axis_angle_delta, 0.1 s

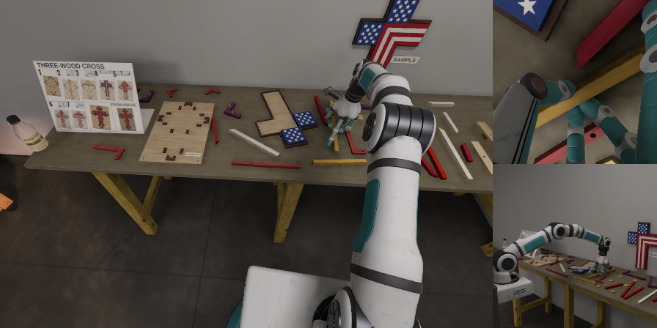R 772 -51 19, 0 12 -99, 1 -99 -12, 10, tips 0 -13 145, 93 -30 144, 6 11 145, -6 11 145, -100 -33 140. Base. Camera 17 198 705, 60 9 -80, 15 -99 0

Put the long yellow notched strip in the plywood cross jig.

position: 0.0 0.0 1.1; gripper: 1.4; thumb: 0.0 3.0 -2.3; index: 0.0 0.0 0.0; middle: -1.1 -2.5 -1.8; ring: 1.1 -2.5 -1.9; little: 0.1 0.0 0.1
